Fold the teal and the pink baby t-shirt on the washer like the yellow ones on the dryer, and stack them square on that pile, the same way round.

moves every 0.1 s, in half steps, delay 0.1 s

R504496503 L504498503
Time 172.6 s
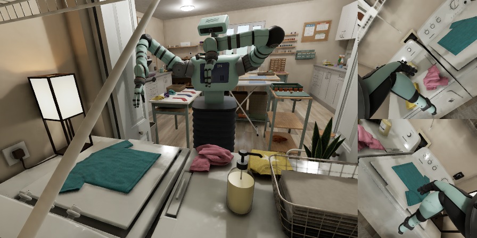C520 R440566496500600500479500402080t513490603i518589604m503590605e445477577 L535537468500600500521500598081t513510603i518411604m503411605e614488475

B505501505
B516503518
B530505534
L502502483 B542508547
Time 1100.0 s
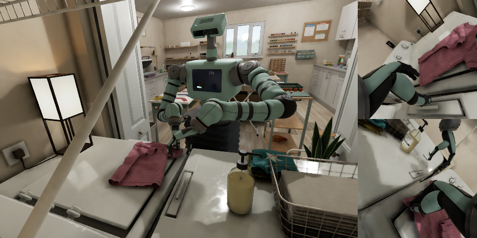C520 R492609438499599485496485401000t511532605i518538604m503540606e468598531 L496589393484599497597517517053t513493604i518428605m504428605e598554410

R488470504
R485472503
R485474503499500498500
R483474504498500497500
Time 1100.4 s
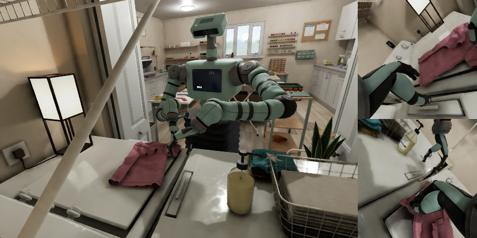C520 R490604438499599485496485401000t511531605i518538604m502540606e467597530 L496589393484599497597517517053t513493604i518428605m504428605e598554410

R479476505498502494500
R475478505498502494500
R472478505498500494500
R472478505497500492500
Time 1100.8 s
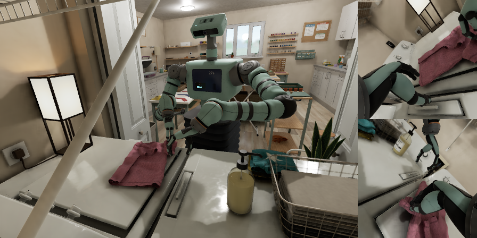C520 R485599439503599483495483402000t511531605i518538604m502540606e464596530 L496589393484599497597517517053t513493604i518428605m504428605e598554410

R470480506499502491500
R467484506499502491500
R467486506497502492500
R467490506497502492500
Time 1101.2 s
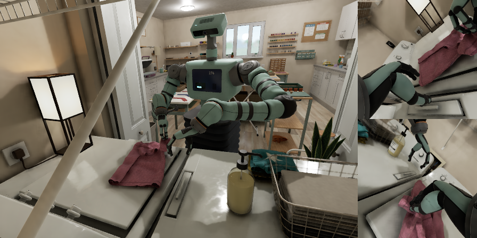C520 R478596439510598482493483402000t511531605i518538604m502540606e460595531 L496589393484599497597517517053t513493604i518428605m504428605e598554410

R467494506499502491500
R467498506499502491500
R467500506500502490500
R467500506500504490500
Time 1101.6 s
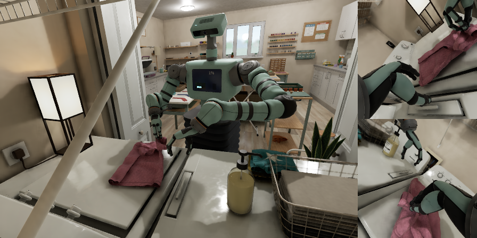C520 R471595440516597481490482402000t511531605i518538604m502540606e457593534 L496589393484599497597517517053t513493604i518428605m504428605e598554410

R469500504499504491500
R469500504499504491500
R470500506500504490500
R472502505500504490500
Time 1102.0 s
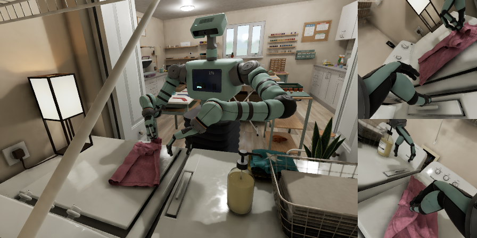C520 R464595441523595480486483402000t511531605i518538604m502540606e454592537 L496589393484599497597517517053t513493604i518428605m504428605e598554410

R476502504499502491500
R476502504499502491500
R479506505499502491500
R481508504500502493500
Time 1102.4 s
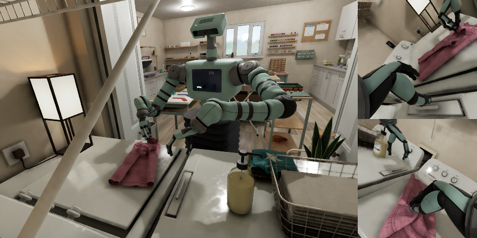C520 R459597441530593479483484403000t511531605i518538604m502540606e452592539 L496589393484599497597517517053t513493604i518428605m504428605e598554410

R485508503500502493500
R485508503500502493500
R485508503500502493500
R488508504501502494500
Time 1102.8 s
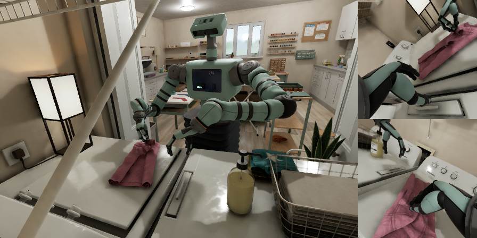C520 R455599442535591479481485403000t511531605i518538604m502540606e452592540 L496589393484599497597517517053t513493604i518428605m504428605e598554410

R492506503499502496500
R494504502499502496500
R497502502
hold
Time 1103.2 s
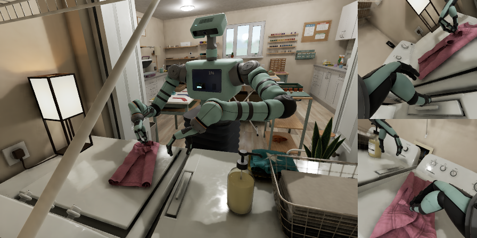C520 R453601442538590479479486403000t511531605i518538604m502540606e452592541 L496589393484599497597517517053t513493604i518428605m504428605e598554410

hold
R499490503 L498498501
R495484503t502509497i499499499m501500498 L493500500500502500500
R492480503t502495499i500513502m500512500 L488500501
